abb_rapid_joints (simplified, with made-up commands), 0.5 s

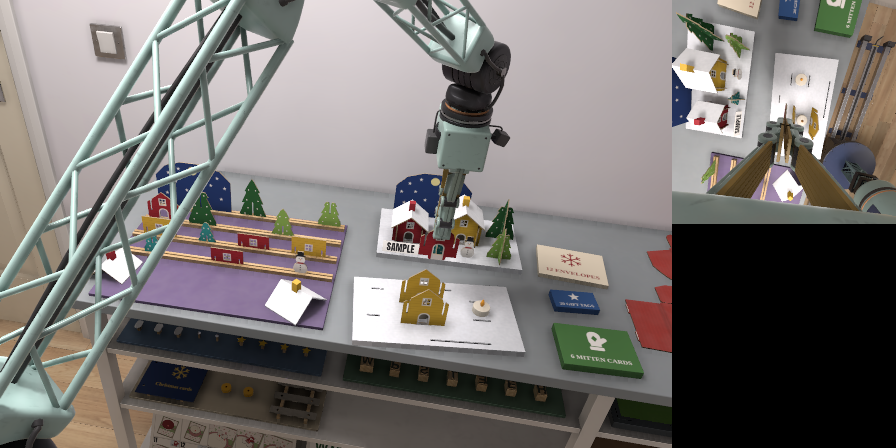R joints 34 38 87 1 55 50, 732 -471 193, 0 1 -100, -99 -10 0, 1. Torso joints 56. Camera -255 -398 857, 81 12 -57, 18 -98 5
MoveAbsJ [34.0,38.1,87.3,0.6,54.7,49.7], v10, fine, tool0;
g_MoveTo 1.0;
Set_torso [55.9];

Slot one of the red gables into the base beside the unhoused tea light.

MoveAbsJ [40.8,40.2,84.1,-0.4,55.8,41.9], v300, fine, tool0;
g_MoveTo 0.0;
